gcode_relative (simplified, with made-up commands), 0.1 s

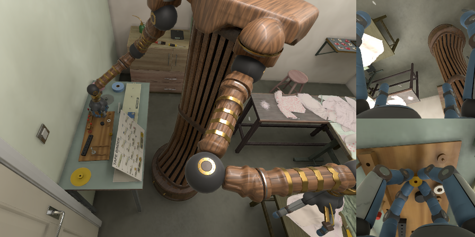R 402 -599 44, 0 0 -100, -3 100 0, 19, tips 0 -18 178, 19 0 178, 0 20 178, -19 0 178. L 219 690 602, 0 0 -100, 94 -34 0, 195, tips 0 110 179, 110 0 179, 0 -110 179, -110 0 179. Base. Camera 734 451 1339, -48 -38 -79, -71 70 10

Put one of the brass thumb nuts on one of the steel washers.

T1 G91 G1 X-11.6 Y7.4 Z9.8 A-0.2 B-0.1 C6.2 S4.2
